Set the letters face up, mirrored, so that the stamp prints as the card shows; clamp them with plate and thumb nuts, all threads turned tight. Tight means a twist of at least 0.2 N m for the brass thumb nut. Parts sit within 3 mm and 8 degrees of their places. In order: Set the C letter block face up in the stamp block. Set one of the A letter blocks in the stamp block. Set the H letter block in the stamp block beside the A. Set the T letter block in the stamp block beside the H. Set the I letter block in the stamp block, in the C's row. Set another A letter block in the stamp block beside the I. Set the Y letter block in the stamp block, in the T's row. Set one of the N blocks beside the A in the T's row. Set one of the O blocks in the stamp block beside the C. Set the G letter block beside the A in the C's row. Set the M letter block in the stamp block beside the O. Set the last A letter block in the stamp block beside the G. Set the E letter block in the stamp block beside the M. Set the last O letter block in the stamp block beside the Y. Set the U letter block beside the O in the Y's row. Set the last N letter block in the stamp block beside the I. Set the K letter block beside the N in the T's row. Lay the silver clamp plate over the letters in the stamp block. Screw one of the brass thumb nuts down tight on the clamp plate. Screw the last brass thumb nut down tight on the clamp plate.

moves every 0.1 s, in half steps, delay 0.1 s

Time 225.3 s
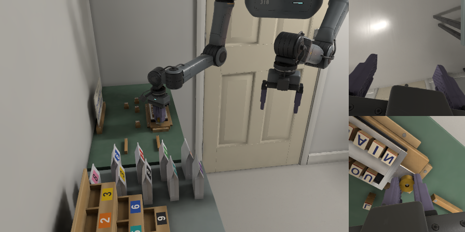C529 R480681566500600500572500430024e546618610 L585623477500600500405500530094e639598543

R500500500500588500510e500500500
R500500500500552500500
hold
hold
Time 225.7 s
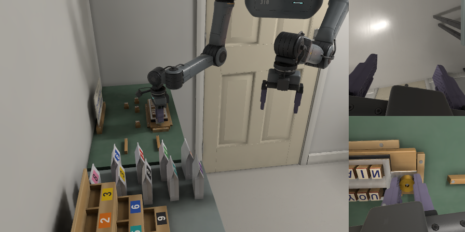C529 R480681566500600500528500404024e546618609 L585623477500600500405500530094e639598543

R500500500500500500500
hold
hold
R500500500500454500500
R500500500500410500500
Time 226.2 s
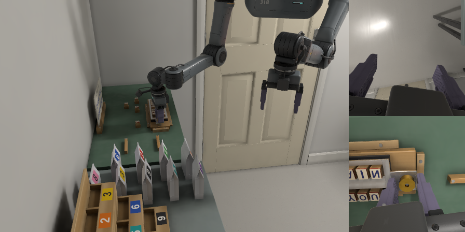C529 R479681566500600500531500405034e546618609 L585623477500600500405500530094e639598543

R502500501500390500500
R500500500500386500500
R500500500500384500500
R500500500498384499500
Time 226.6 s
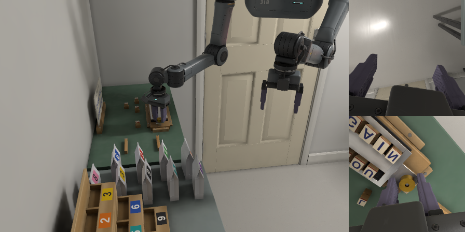C529 R479681566500600501591500460034e548619615 L585623477500600500405500530094e639598543

R500502500498384499500
R500500500498384499500
R500500500500382500500
R500500500499382502500
